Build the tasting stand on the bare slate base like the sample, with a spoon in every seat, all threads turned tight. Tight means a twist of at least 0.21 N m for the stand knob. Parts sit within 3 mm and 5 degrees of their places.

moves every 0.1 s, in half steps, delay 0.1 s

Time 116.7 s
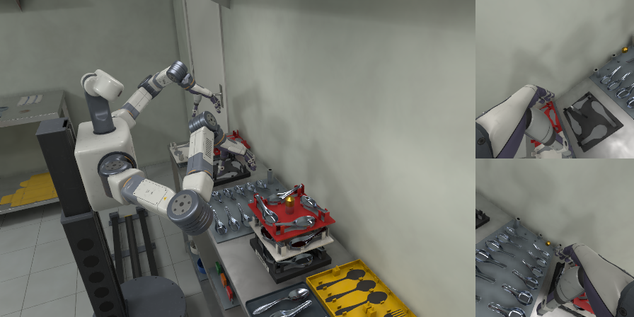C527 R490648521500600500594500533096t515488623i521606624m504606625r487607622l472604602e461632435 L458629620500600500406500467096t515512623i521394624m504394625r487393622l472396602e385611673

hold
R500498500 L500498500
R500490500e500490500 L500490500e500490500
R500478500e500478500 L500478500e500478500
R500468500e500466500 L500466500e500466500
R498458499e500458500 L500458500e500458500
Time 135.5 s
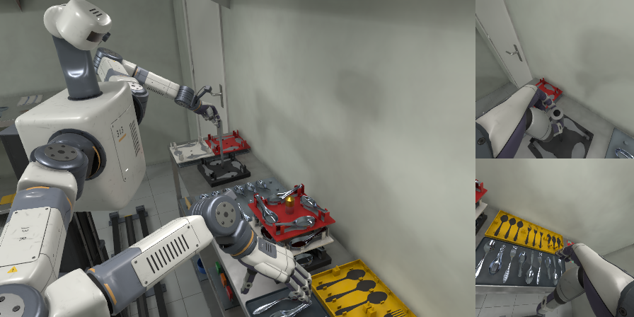C527 R510637375500600500600500495096t515488623i521606624m504606625r487607622l472604602e427587316 L471644621549587491482500402011t515471624i515434625m507455563r490457556l478458550e372562584

L500508500
L500504500
hold
hold
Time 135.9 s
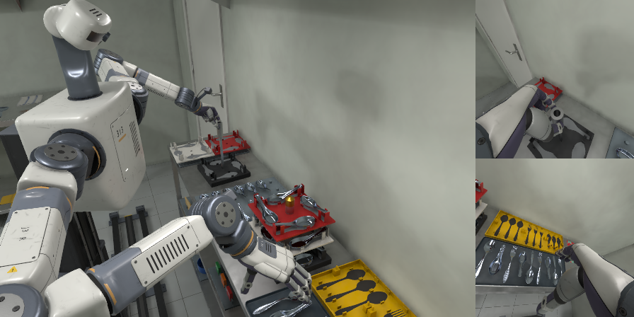C527 R510637375500600500600500495096t515488623i521606624m504606625r487607622l472604602e427587316 L471645621549587491482500402011t515471624i515434625m507455563r490457556l478458550e372563585

hold
L500516500
L498538500
L500564500
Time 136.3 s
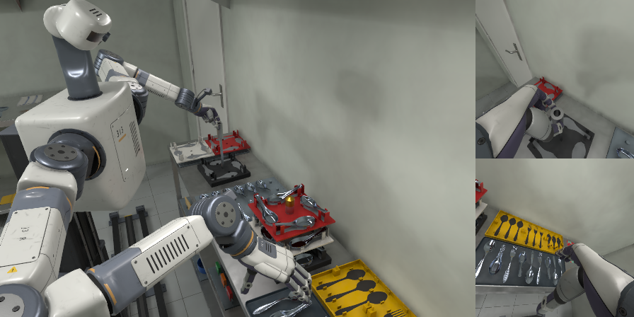C527 R510637375500600500600500495096t515488623i521606624m504606625r487607622l472604602e427587316 L471648621549587491482500402011t515471624i515434625m507455563r490457556l478458550e373565585

L500582500
L500590500
L500590498
L500590498
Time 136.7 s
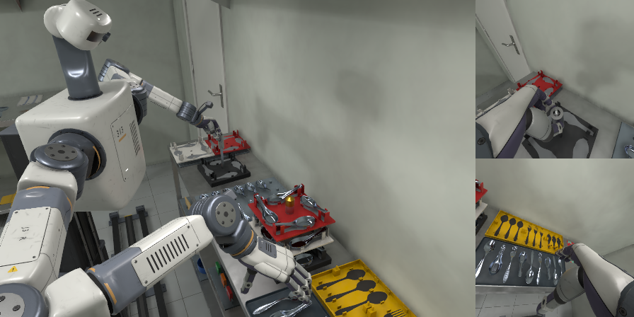C527 R510637375500600500600500495096t515488623i521606624m504606625r487607622l472604602e427587316 L471665621549587491482500402011t515471624i515434625m507455563r490457556l478458550e376576588

L500590498
L500590498
L500584498e529550507
L500564500e565500523
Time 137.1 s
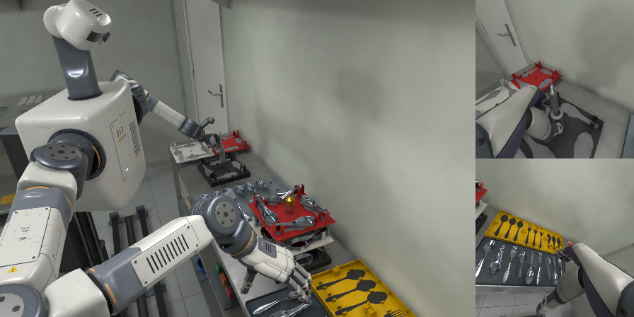C527 R510637375500600500600500495096t515488623i521606624m504606625r487607622l472604602e427587316 L471680621549587491482500402011t515470624i515433625m507455563r490457556l478458550e380585589

L500544500e586462530
L500524498e575462524
hold
L500502498
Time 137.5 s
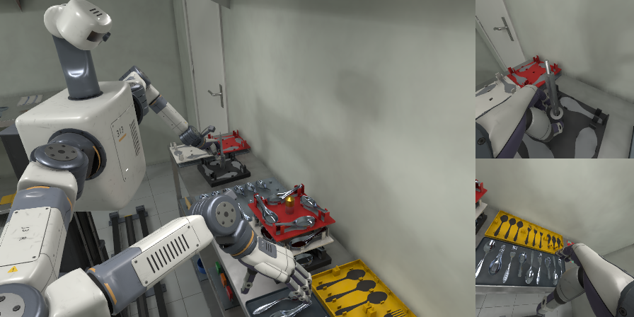C527 R510637375500600500600500495096t515488623i521606624m504606625r487607622l472604602e427587316 L471688621549587491482500402011t515470624i515433625m507455563r490457556l478458550e393582594

hold
hold
Lt501497499i501504499
Lt500501500i500501500
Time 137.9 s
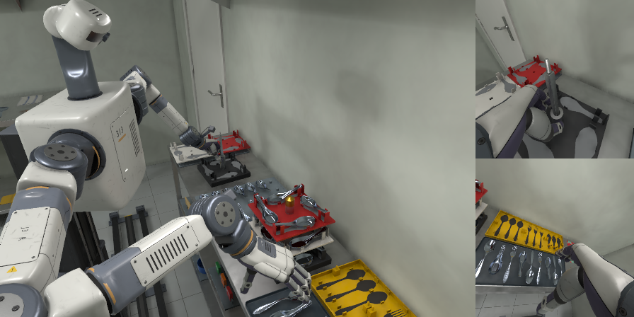C527 R510637375500600500600500495096t515488623i521606624m504606625r487607622l472604602e427587316 L471688621549587491482500402011t515470624i515433625m507455563r490457556l478458550e394582594

Lt500502500i500498500
Lt500504500i500496500
Lt500504500
hold
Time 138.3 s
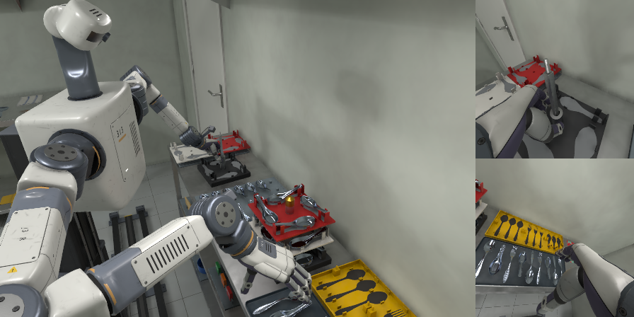C527 R510637375500600500600500495096t515488623i521606624m504606625r487607622l472604602e427587316 L471688621549587491482500402016t515473624i515430625m507455563r490457556l478458550e394582594

Lt500503500m500501505r500501502l500501501
Lt501503500m500501506r500502506l501502505
Lm500500506r500502505l500502504
L498498500m500500506r500501507l501501506
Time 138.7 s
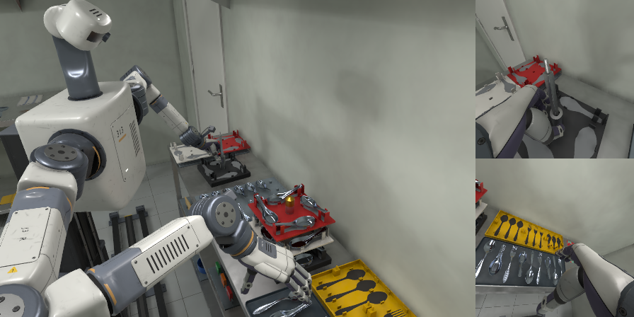C527 R510637375500600500600500495096t515488623i521606624m504606625r487607622l472604602e427587316 L471688621549587491482500402019t515476624i515429625m507456568r490459559l478460553e394582594

L494490501m500500505r500501505l500501504
L486478502m500500504r500501504l501501504
L473462502r500500502l500500502
L462448496r500500501
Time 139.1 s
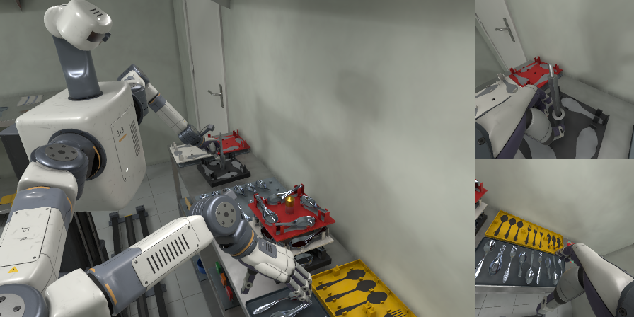C527 R510637375500600500600500495096t515488623i521606624m504606625r487607622l472604602e427587316 L469686621549587491482500402020t515477624i515428625m507456573r490460565l479461559e391581593

L458450483
L462468461500502500500e435488477
L479488440e451504478
L506502426500504500500
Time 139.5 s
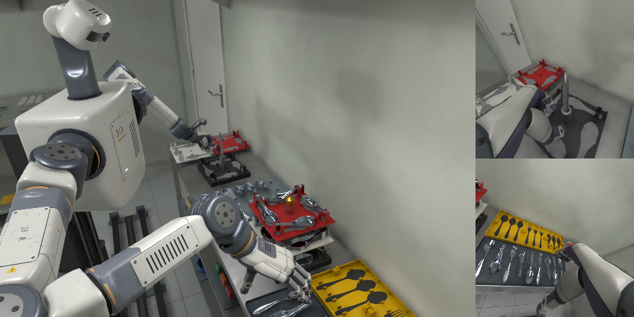C527 R510637375500600500600500495096t515488623i521606624m504606625r487607622l472604602e427586316 L462677616549587491481500402020t515477624i515428625m507456574r490460566l478461559e380576590

L539510411500508502500
L571512400499514504500e572508528
L592516393501522508500e610506536
L604516393502530511500e634504534
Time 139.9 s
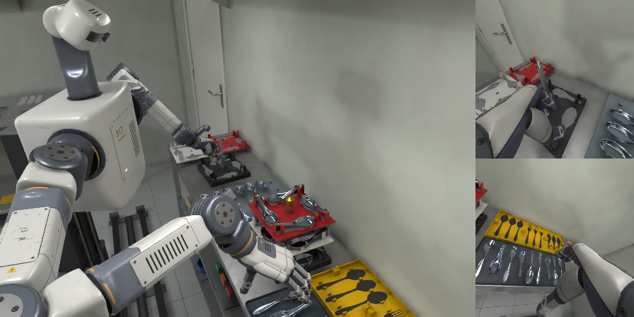C527 R510637375500600500600500495096t515488623i521606624m504606625r487607622l472604602e427587316 L470679599547588488475500403020t515477624i515428625m507456574r490460566l478461559e383579591

L612516397502538512500e646504526
L618516396504542513500e646510514
L620518396504546515500e636522500
L620516396506548515500e623530490
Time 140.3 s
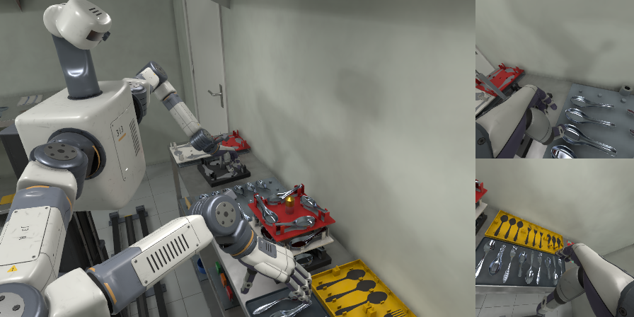C527 R510637375500600500600500495096t515488623i521606624m504606625r487607622l472604602e427586316 L491683578535591480452499413020t515477624i515428625m507456574r490460566l478461559e410579596

L620514398506548513500e617530481
L620514398508546511500e620530471
L616516399508546511500e622526461
L609516404509544510500e619520453
